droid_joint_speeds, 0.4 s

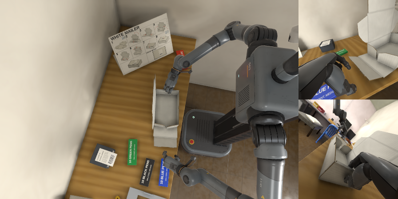R joints 5 48 -41 106 88 -32 -66, 439 -105 51, 19 30 -93, 25 90 35, 0, tips 15 37 123, 24 54 124, 6 47 64, -14 43 57. L joints -20 76 -38 108 6 1 79, 379 313 68, 0 -42 -91, -100 8 -3, 30, tips 17 -15 123, 26 -78 125, 6 -44 75, -13 -40 67. Torso joints 802. Base. Camera 486 406 1309, 6 -33 -94, -99 -15 -1

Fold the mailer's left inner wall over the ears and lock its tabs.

[0.00, 0.00, 0.00, 0.01, -0.01, 0.00, 0.00, 1.00, 0.000, 0.000, 0.000, 0.000, 0.000, 0.000, 0.000, 0.000, 0.000, 0.000, 0.000, 0.000, 0.00, -0.57, 0.01, -0.33, 0.01, 0.08, -0.13, 0.69, 0.000, 0.000, 0.000, 0.000, 0.000, 0.000, 0.000, 0.000, 0.000, 0.000, 0.000, 0.000, 0.000, 0.000, 0.000, 0.000]
